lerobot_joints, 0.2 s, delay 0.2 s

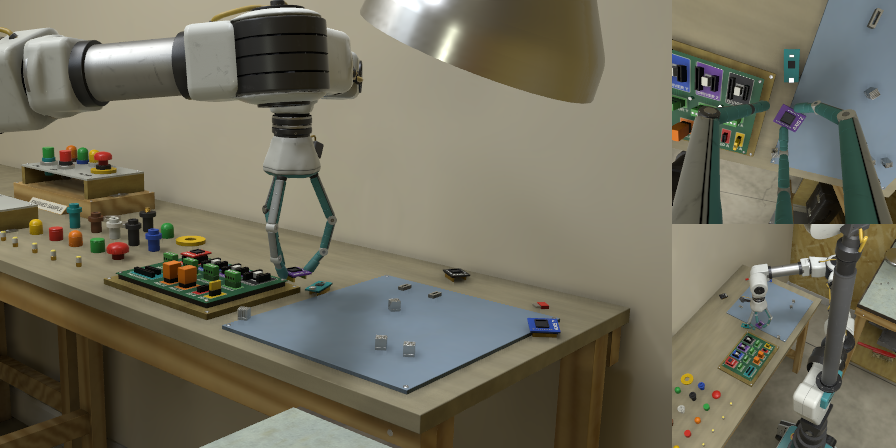R joints 113 67 -112 106 -85 83 -40, 485 -306 54, 1 0 -100, -21 -98 -1, 41, tips 0 -32 199, 20 12 200, -22 12 200. Torso joints 281. Base. Camera -448 -1244 418, 72 66 -22, 67 -74 2
{"j1.pos": 113.5, "j2.pos": 67.0, "j3.pos": -111.7, "j4.pos": 106.3, "j5.pos": -85.2, "j6.pos": 82.8, "j7.pos": -40.3, "grip.pos": 24, "thumb_x.pos": 0.0, "thumb_y.pos": -31.7, "thumb_z.pos": 199.4, "index_x.pos": 20.3, "index_y.pos": 12.4, "index_z.pos": 200.2, "middle_x.pos": -22.3, "middle_y.pos": 12.4, "middle_z.pos": 199.7, "t1.pos": 281.1, "forward.pos": 0.0, "left.pos": 0.0, "turn_left.pos": 0.0}

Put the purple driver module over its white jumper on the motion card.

{"j1.pos": 113.2, "j2.pos": 56.7, "j3.pos": -110.5, "j4.pos": 106.6, "j5.pos": -82.8, "j6.pos": 81.4, "j7.pos": 16.1, "grip.pos": 15, "thumb_x.pos": 0.0, "thumb_y.pos": -31.5, "thumb_z.pos": 199.4, "index_x.pos": 11.4, "index_y.pos": 11.8, "index_z.pos": 198.3, "middle_x.pos": -12.6, "middle_y.pos": 11.2, "middle_z.pos": 197.8, "t1.pos": 281.3, "forward.pos": 0.0, "left.pos": 0.0, "turn_left.pos": 0.0}
